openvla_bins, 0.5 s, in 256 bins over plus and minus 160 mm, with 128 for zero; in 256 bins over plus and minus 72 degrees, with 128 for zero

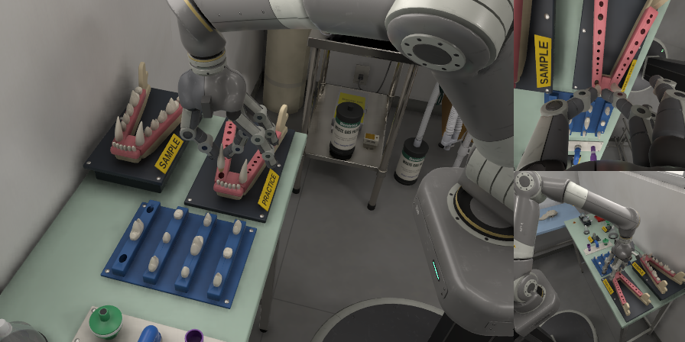R -66 -42 941, 6 72 69, 100 0 -9, 4, tips 0 -15 176, 30 94 176, 0 12 178, -30 94 176. Base. Camera 746, 5 -72 -70

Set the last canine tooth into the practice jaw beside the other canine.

128 131 131 128 130 128 0 128 128 128 128 128 128 128 128 128 128 128 128 128 128 128
